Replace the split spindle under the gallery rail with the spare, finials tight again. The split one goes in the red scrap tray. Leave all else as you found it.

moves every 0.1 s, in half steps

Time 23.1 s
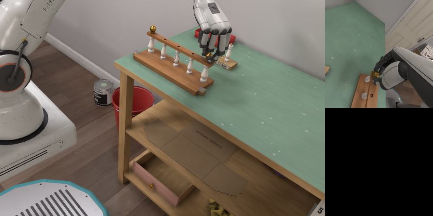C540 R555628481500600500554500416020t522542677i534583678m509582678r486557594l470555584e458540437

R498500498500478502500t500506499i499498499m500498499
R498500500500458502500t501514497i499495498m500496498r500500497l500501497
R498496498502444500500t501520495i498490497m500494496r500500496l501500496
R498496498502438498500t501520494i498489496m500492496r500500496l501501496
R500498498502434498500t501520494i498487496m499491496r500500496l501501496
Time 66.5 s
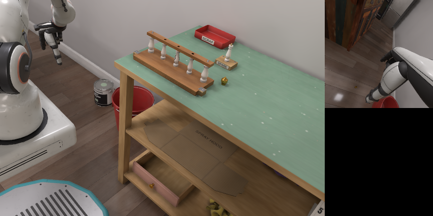C540 R385692562500600500434500575099t521485675i521649676m509562605r486557594l470555585e412554468

R500524498e500528500
R500528498e500532500
R500536496e500538500
R500540498e500542502
R500546498e500546504
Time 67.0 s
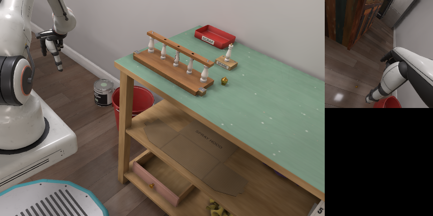C540 R385700561500600500434500575099t521485675i521649676m509562605r486557594l470555585e412563468

R500546498e500546504
R502544498e500544502
R502536498e500540500
R500534498e500538500
R498536498e498540500
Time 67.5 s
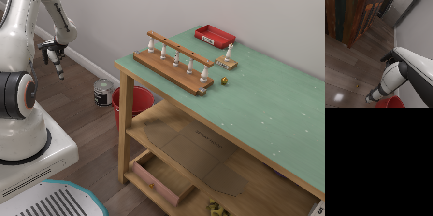C540 R385714561500600500434500575099t521485675i521649676m509562605r486557594l470555585e412575468

R500538498e500542500
R500538498e500542500
R500536498e500542500
R500538498e500542500
R500542498e500544502
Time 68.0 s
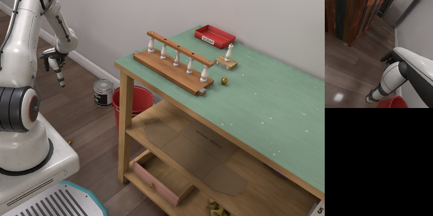C540 R385725561500600500434500575099t521485675i521649676m509562605r486557594l470555585e412586468

R500540498e500544502
R500538498e500542502
R500536498e500540500
R500538498e500542502
R500538500e500542502
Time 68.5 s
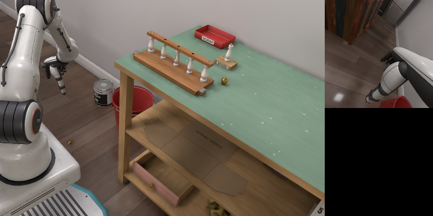C540 R385736561500600500434500575099t521485675i521649676m509562605r486557594l470555585e412597468

R500534498e500540500
R500536498e500540500
R500538498e500542502
R500540498e500542502
R500536500e500540500
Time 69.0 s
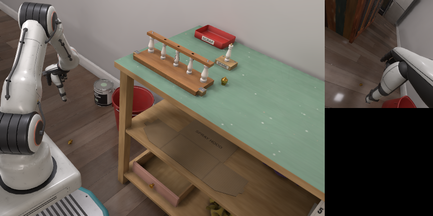C540 R385747561500600500434500575099t521485675i521649676m509562605r486557594l470555585e412608468

R500536500e500540500
R500534498e500540500
R500538498e500542500
R500542498e500544502
R500538498e500542502
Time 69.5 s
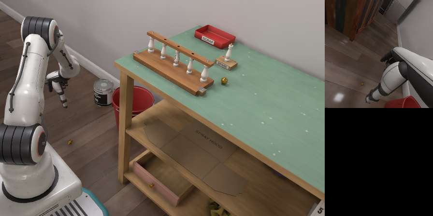C540 R385759561500600500434500575099t521485675i521649676m509562605r486557594l470555585e412620468

R500536498e500540500
R500538498e500542500
R500540500e500542500
R500538500e500542500
R500538498e500542500
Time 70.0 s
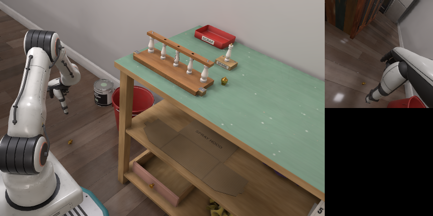C540 R385770561500600500434500575099t521485675i521649676m509562605r486557594l470555585e412631468

R500538498e500542500
R500540498e500544502
R500540498e500544502
R500540500e500544502
R500538500e500542500
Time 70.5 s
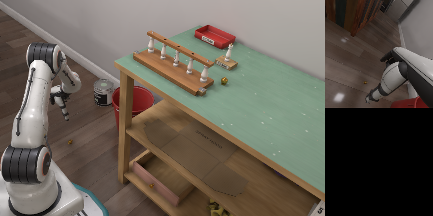C540 R385781561500600500434500575099t521485675i521649676m509562605r486557594l470555585e412642468

R500536498e500540500
R500530498e500536498
R500524500e500534496
R500520500e500526498
R500514498e500518500
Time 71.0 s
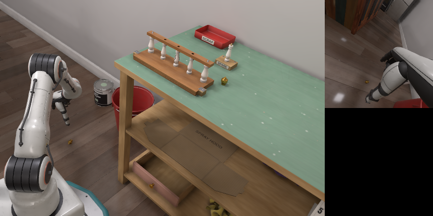C540 R385790561500600500434500575099t521485675i521649676m509562605r486557594l470555585e412652468

R500506500
hold
hold
hold
hold
R500498498
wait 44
R500500500t500502501i500499500
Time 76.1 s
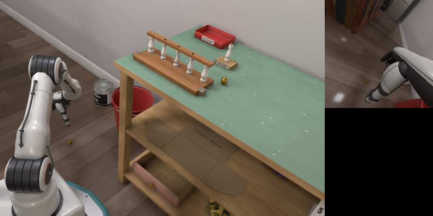C540 R385791561500600500434500575099t521485675i521649676m509562605r486557594l470555585e412653468

R500506502t500512502i500494502
R500514504500498496500t500517502i500489502
R500524506500496490500i500485501
R498532510502494484500t500509499i500487500
R496542512506490472500t500509499i500490499
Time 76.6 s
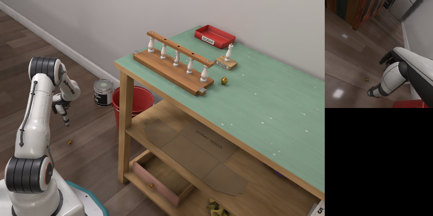C540 R385796563507600500432504573073t521502677i521632678m509562605r486557594l470555585e410656470

R494552512511486460500t500511500i500489500
R492556512517482456500t500513500i500487500
R492554512521480458500t500512500i500487500
R494538510518486470500t500509500i500488500
R496520508512492482500t500509500i500488500
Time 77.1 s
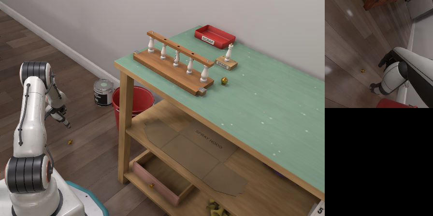C540 R386810567539591515427520565047t521520677i521613678m509562605r486557594l470555585e399664473

R498512504508494488500t500509500i500488500
R502512502506494490500t500509500i500488500
R500514502506494492500t500510500i500495500
R496512504508494494500t500509500i500495500
R496512504508492494500t500501500
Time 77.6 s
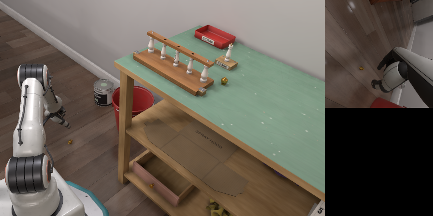C540 R386814569546586523425523563026t521534677i522600678m509562605r486557594l470555585e396668474

R498518502510492492500t501505498i501489498m500500497r500500497l500501498
R502536504516486488500t500500499i499500500m500501500r500499500l500501500
R502552510522480484500t500508499i500495499m500500499r500500499l500500499
R502560510526476486500t499498501i499503501m500500502r500500502l500499501
R504560512528474492500t500500501i500498500r500500501
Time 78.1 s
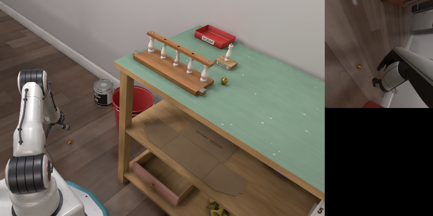C540 R386825572550575543419522555018t522539676i522594677m509562604r486557593l470556584e394677478

R506560510528474500500t501507499i501491498m500500498r500500498l501500498
R506562510528474506500t500500501i500501500m500500501r499500500l501500500
R508562510526474512500r500500501
R508560508522474514500t499495501l500500502
R508558506518480512500
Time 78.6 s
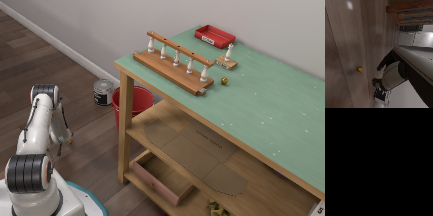C540 R386841576532564569407506537020t521537677i522595678m509561606r486557594l470555584e402698483

R506552504512488510500
R506542504
R504528502
R502520500502500500500
R502514500
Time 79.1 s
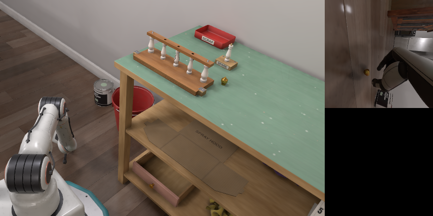C540 R386851577526562574405500533021t521537677i522596678m509561606r486557594l470555585e405712483

hold
hold
R500498500
hold
hold
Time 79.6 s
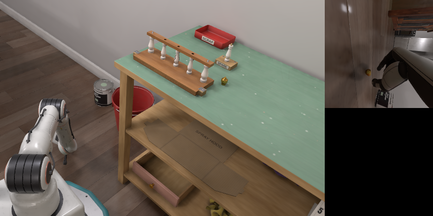C540 R387853577526562574406500533021t521537677i522596678m509561606r486557594l470555585e405714483

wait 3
R500496502
hold
R500498502
hold
hold
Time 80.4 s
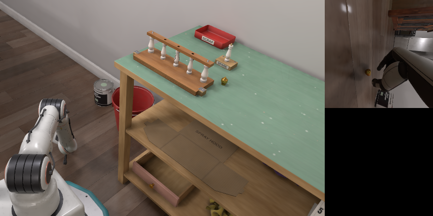C540 R386853578526562574406500533021t521537677i522596678m509561606r486557594l470555585e405714483

R500514500
R498532500
R498536500
R498528500
R500522500
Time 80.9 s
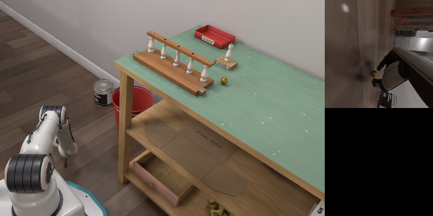C540 R386860578526562574406500533021t521537677i522596678m509561606r486557594l470555585e405721481

R500520498
R500514500
R500510498
R500506500
R502506498
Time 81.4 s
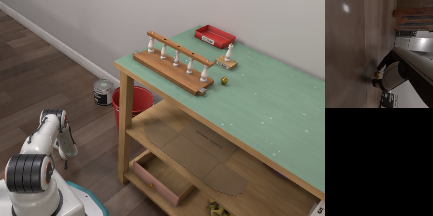C540 R386864578526561575405500533021t521536677i522595678m509561606r486557594l470555585e405726480

R502506498
Ri500501501
R502506498
Rt502501500
R502506500
hold
Ri500502500
hold
Rt502504499i500498500
R502498500t501506500i500496501
R502492500i500496500
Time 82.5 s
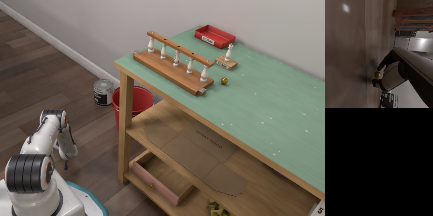C540 R386864578526561575405500532018t521539676i521595678m509561606r486557594l470555585e405726480

R502492500t501504500i501494500
Rt500504500i501493500
Rt500504500
Rt500504500i500494500
Rt500501500i500496499
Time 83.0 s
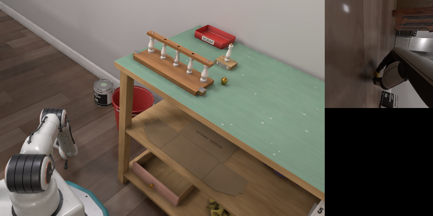C540 R386863578526562574405500533009t521544677i522588679m509561606r486557594l470555585e405725480

Rt501505498i501493497m500500497r500500497l500500498
Rt501509497i502490496m500499495r500500496l501500496
Rt501511497r500500496l501501496
Rm500500495r500500496l501501496
Rm500500495r500500496l501501496
